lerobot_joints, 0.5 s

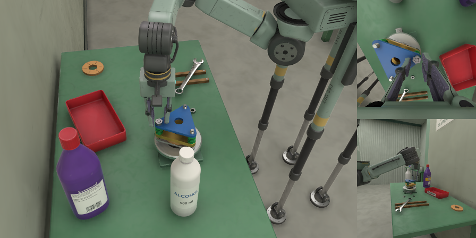R joints 36 113 -79 99 -66 96 -6, 686 147 141, 0 0 -100, 95 -30 0, 27. Torso joints 511. Base. Camera 847 765 816, -22 -64 -73, -95 31 2
{"j1.pos": 36.0, "j2.pos": 112.7, "j3.pos": -79.5, "j4.pos": 98.7, "j5.pos": -65.8, "j6.pos": 96.3, "j7.pos": -6.2, "grip.pos": 22, "t1.pos": 511.2, "forward.pos": 0.0, "left.pos": 0.0, "turn_left.pos": 0.0}

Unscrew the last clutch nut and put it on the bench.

{"j1.pos": 35.8, "j2.pos": 113.0, "j3.pos": -79.7, "j4.pos": 99.2, "j5.pos": -65.5, "j6.pos": 95.7, "j7.pos": 56.7, "grip.pos": 22, "t1.pos": 512.2, "forward.pos": -0.1, "left.pos": 0.0, "turn_left.pos": 0.0}
